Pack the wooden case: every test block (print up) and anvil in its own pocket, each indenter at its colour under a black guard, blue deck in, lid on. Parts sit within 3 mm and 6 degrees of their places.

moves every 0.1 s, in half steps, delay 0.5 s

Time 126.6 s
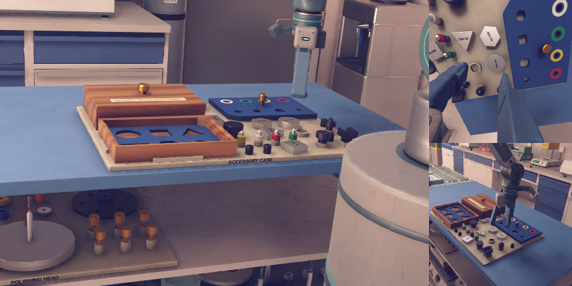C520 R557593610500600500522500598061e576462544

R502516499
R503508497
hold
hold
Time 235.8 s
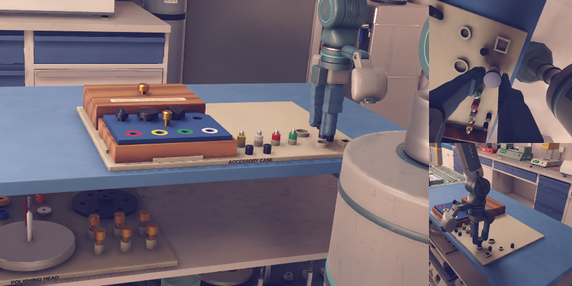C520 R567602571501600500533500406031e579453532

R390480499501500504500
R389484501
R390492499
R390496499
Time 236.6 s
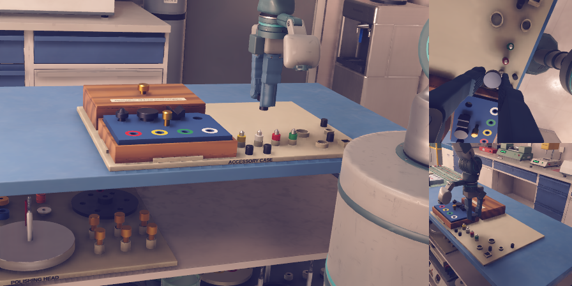C520 R531590571501600500533500406031e566450523

R451520500
R475522500
R490520499
R501512498
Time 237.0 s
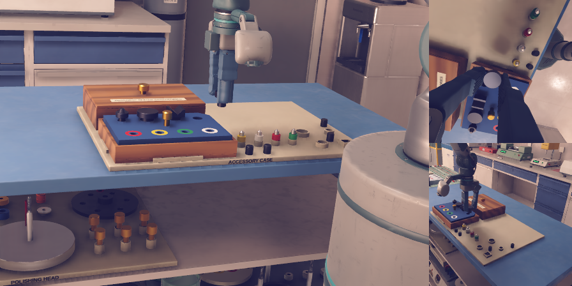C520 R509590572501600500533500406031e555456523

R503504497
hold
hold
hold
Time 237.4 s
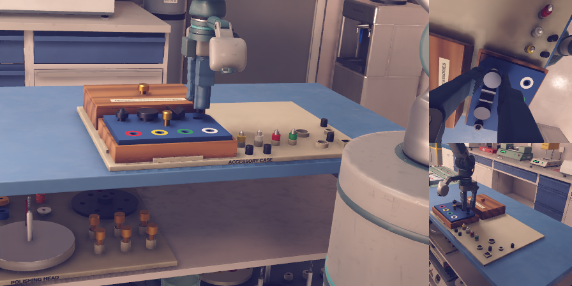C520 R500595572501600500533500406031e547461525

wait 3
R501496498
R498498499
R499504497
R501512498
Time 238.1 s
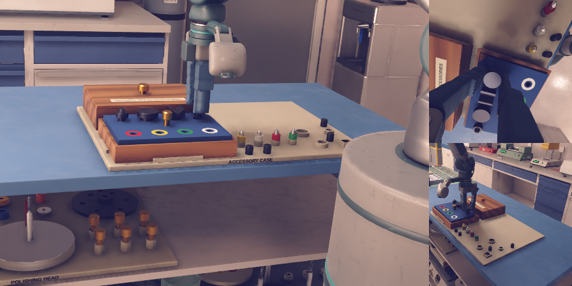C520 R500596572500600500533500406031e546462526

R503516499
R503518499
hold
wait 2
R503498499501500498510
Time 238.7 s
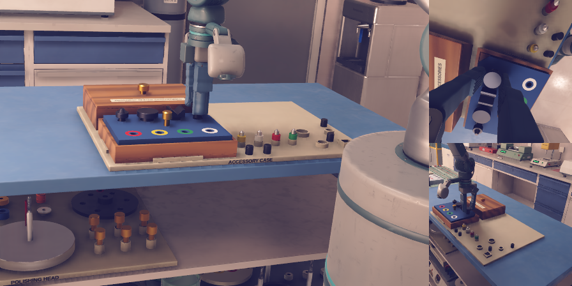C520 R500598572500600500533500406031e546463526

hold
R501498498
hold
hold
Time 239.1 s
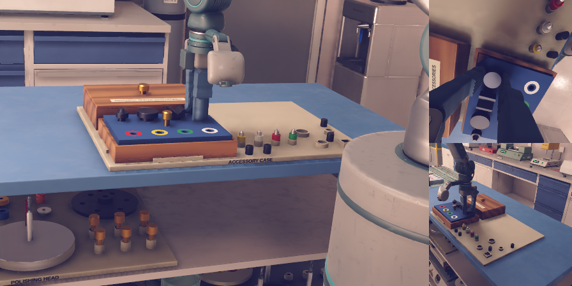C520 R500600572500600500533500406031e545465527

hold
R503490497
R505476493
R510464491
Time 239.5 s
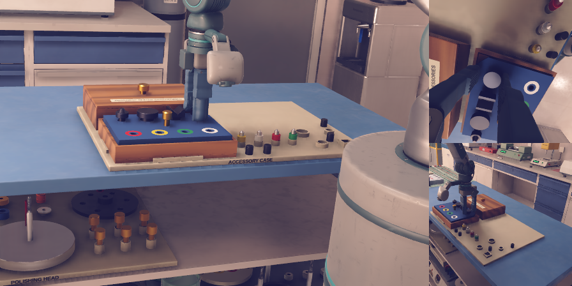C520 R500600572501600500533500406041e544465527

R518458491
R537464492
R561476490
R584490485
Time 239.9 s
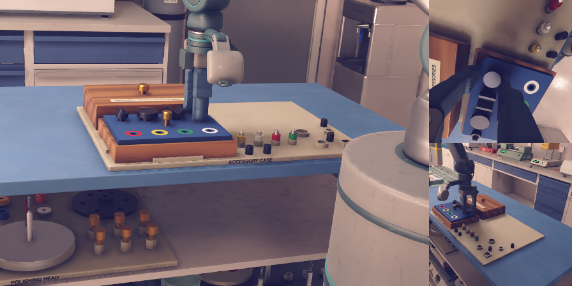C520 R500600572501600500533500406041e544465527

R598498482
R600506482500500500500
R593516482
R573526486500500500500
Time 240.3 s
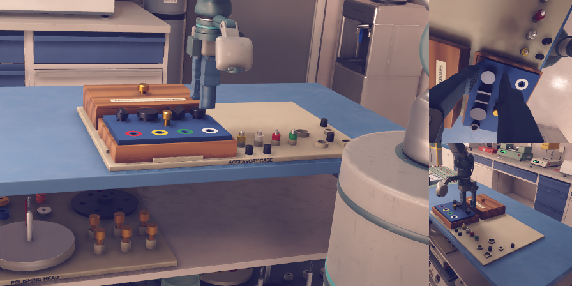C520 R505593570501600500533500406041e549459524

R550530490
R527528495
R512522496
R503512497
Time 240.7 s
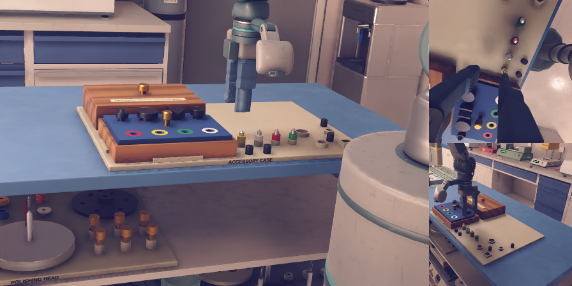C520 R523593567500600500534500406041e558453522

hold
hold
R503498499
hold
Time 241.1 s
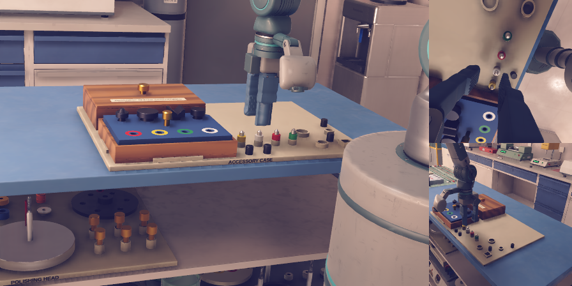C520 R532599566500600500534500406041e561453525

hold
hold
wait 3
R501500496500500500490
R501506496
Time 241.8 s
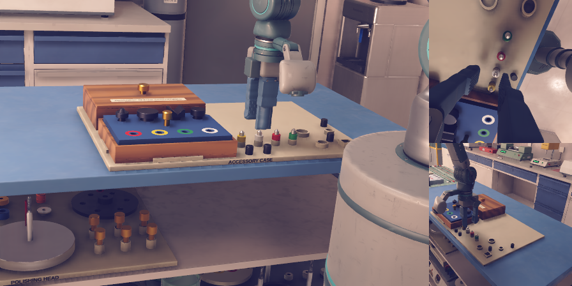C520 R532601566500600500534500406041e561455526

R501518496
R503528499
R503532499
R503530499
R500520500
R499508502
hold
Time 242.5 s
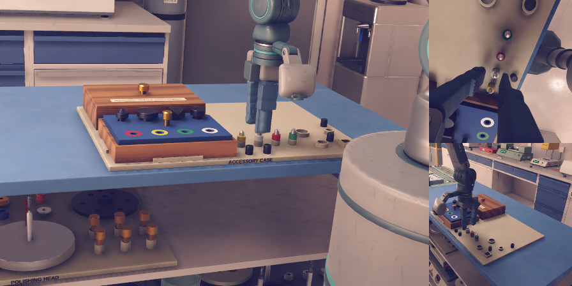C520 R532604566500600500534500406031e560456527

hold
hold
R501498498500500500482
hold
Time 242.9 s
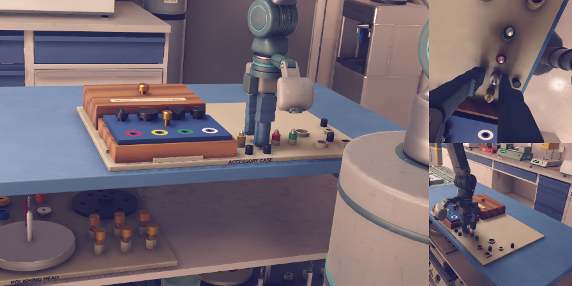C520 R532609566501600500534500406031e557459531

hold
R503496499
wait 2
R501494498500500500494
R501488498
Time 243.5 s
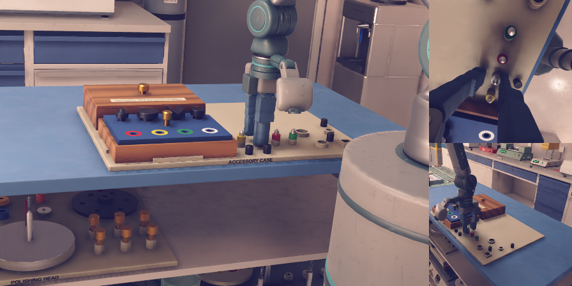C520 R532609566501600500534500406023e557460531

R501480498
R503474499
R498466495
R490456492
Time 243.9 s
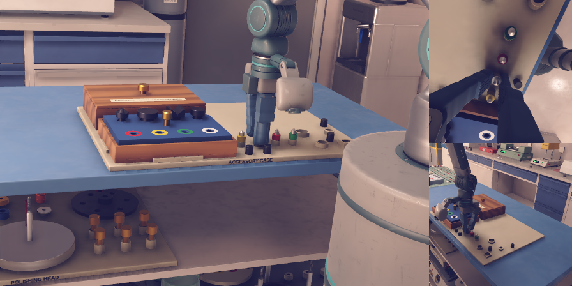C520 R532609566501600500534500406016e557460531

R472452484
R454456475
R436464465
R425472460
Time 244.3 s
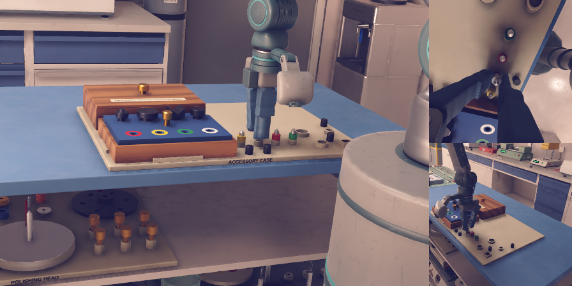C520 R532606566501600500534500406016e558458530

R421482459499500502500
R427492461
R443500469
R463508478
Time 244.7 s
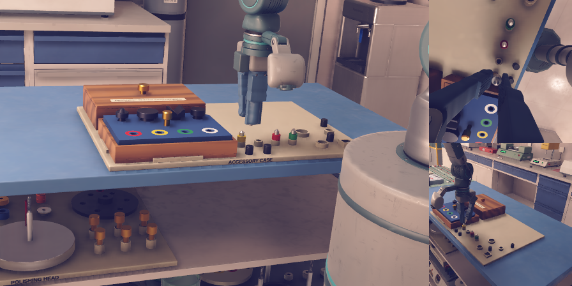C520 R525597563501600500534500406016e559454523

R481512489
R494514494
R501510496
R503504497
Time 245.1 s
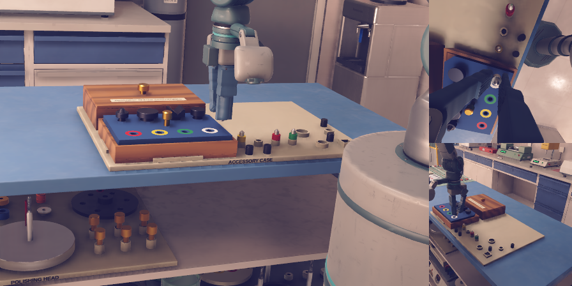C520 R510594555501600500533500406016e553454517

hold
hold
hold
hold
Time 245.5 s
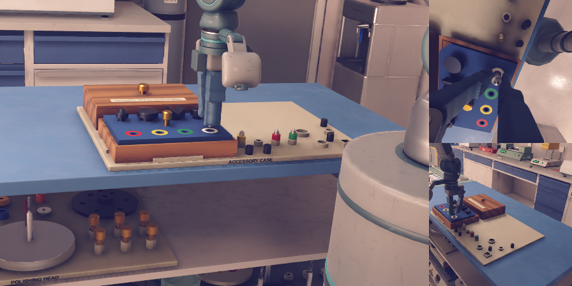C520 R506597554500600500533500406016e549456517

hold
R501498498
R500500500
R500506500
R501510498
R501512498
R501508498
hold
R503498499
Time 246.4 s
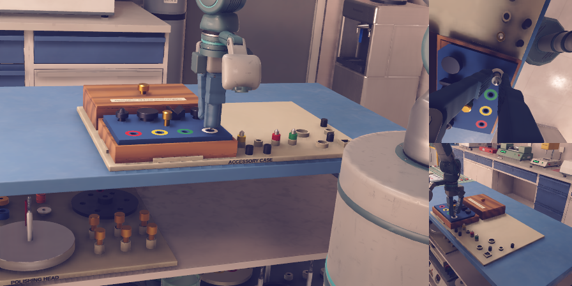C520 R506598554500600500533500406016e548456517

hold
hold
R501498498500500500515
hold
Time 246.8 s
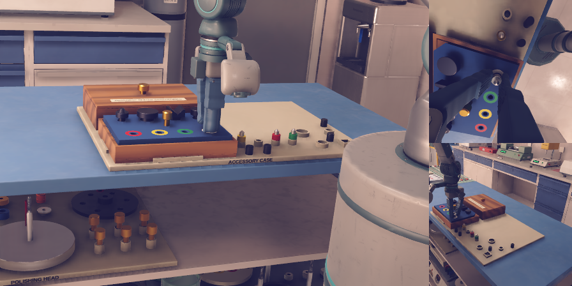C520 R505600554500600500534500406016e547458519

hold
hold
hold
hold
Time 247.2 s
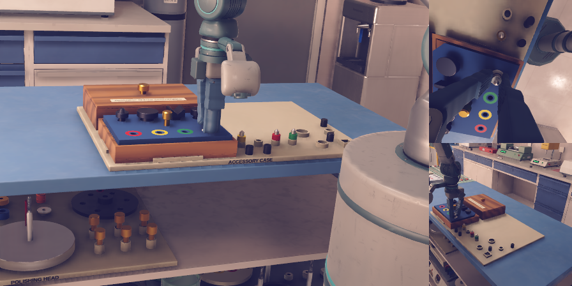C520 R506601554500600500534500406016e547458519

R503488497
R505476493
R508460494
R515452501
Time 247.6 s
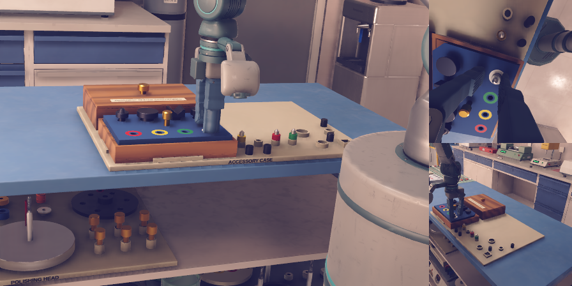C520 R505601554500600500534500406031e547458519

R529458513
R548478526
R561502532
R564518536
R556528528
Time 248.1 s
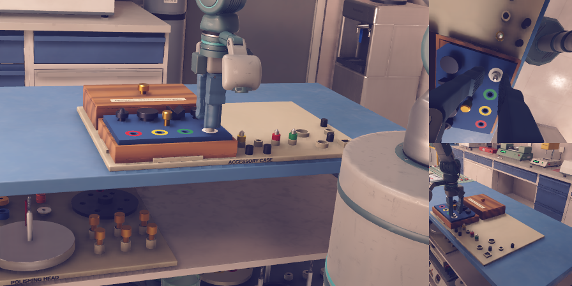C520 R506597553500600500534500406031e549455517

R541532521
R524532509
R510524501
R503512499
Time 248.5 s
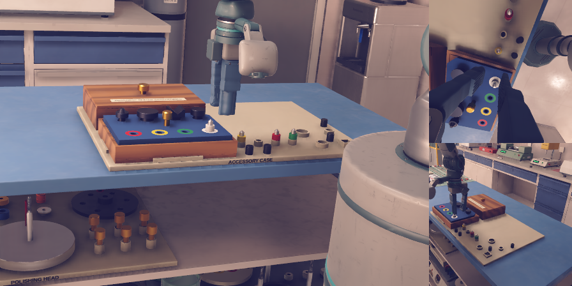C520 R514592558500600500534500406031e555452517

hold
hold
hold
R501498498
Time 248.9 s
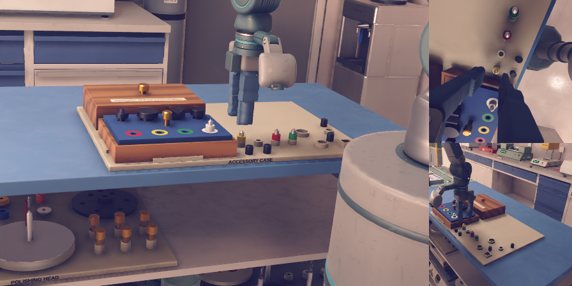C520 R523599563500600499534499406031e557455523

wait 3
R503502497
R503508497
R503518497
R501526498
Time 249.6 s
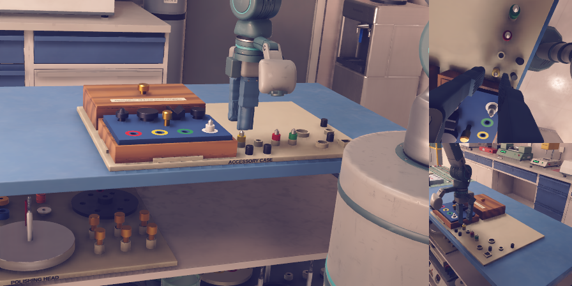C520 R523601563500600500534500406031e556456524

R501532498
R501532498
R502520501
R501508503
hold
